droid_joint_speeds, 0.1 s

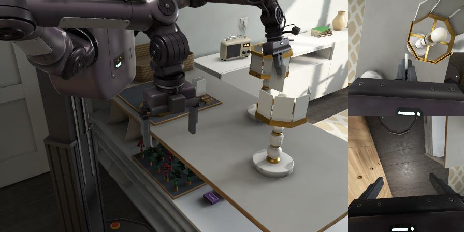R joints 160 54 -144 125 -77 33 -169, 384 -277 1160, 0 0 -100, 69 72 0, 110. L joints 108 58 -107 73 -72 16 -104, 607 389 1094, 28 -19 -94, -53 -84 1, 2. Torso joints 806. Base. Camera 613 -943 1594, -27 83 -48, 95 31 -1

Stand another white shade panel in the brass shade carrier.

[0.01, 0.01, 0.00, 0.00, 0.00, 0.00, 0.00, 0.00, -0.14, -0.76, -0.06, -0.79, 0.06, 0.28, -0.32, 1.00, 0.000, 0.000, 0.000, 0.00]
